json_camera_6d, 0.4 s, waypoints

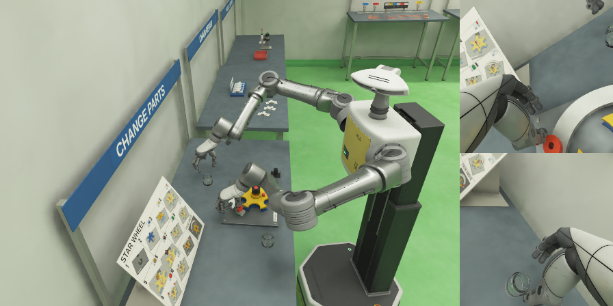R -118 70 1622, 5 82 56, -94 23 -25, 59, tips 12 13 134, 25 89 135, 7 88 136, -11 43 71. L -3 249 1434, 6 82 56, 100 -9 4, 34, tips 15 -27 134, 25 -76 135, 7 -77 135, -11 -43 71. Base. Camera 1070, -5 -83 -56
{"right": {"position": [-0.118, 0.070, 1.622], "rotation": [0.332, 0.517, -0.788, -0.942, 0.227, -0.248], "gripper": 0.059, "thumb": [0.012, 0.013, 0.134], "index": [0.025, 0.089, 0.135], "middle": [0.007, 0.088, 0.136], "ring": [-0.011, 0.043, 0.071]}, "left": {"position": [-0.003, 0.249, 1.434], "rotation": [-0.082, -0.560, 0.824, 0.995, -0.093, 0.036], "gripper": 0.034, "thumb": [0.015, -0.027, 0.134], "index": [0.025, -0.076, 0.135], "middle": [0.007, -0.077, 0.135], "ring": [-0.011, -0.043, 0.071]}, "base": [0.000, 0.000, 0.000]}

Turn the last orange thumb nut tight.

{"right": {"position": [-0.118, 0.069, 1.625], "rotation": [0.332, 0.516, -0.790, -0.942, 0.227, -0.248], "gripper": 0.059, "thumb": [0.012, 0.013, 0.134], "index": [0.025, 0.089, 0.135], "middle": [0.007, 0.088, 0.136], "ring": [-0.011, 0.044, 0.071]}, "left": {"position": [0.013, 0.233, 1.457], "rotation": [-0.154, -0.550, 0.821, 0.987, -0.124, 0.102], "gripper": 0.033, "thumb": [0.014, -0.025, 0.133], "index": [0.025, -0.076, 0.135], "middle": [0.006, -0.077, 0.134], "ring": [-0.011, -0.043, 0.070]}, "base": [0.000, 0.000, -0.001]}
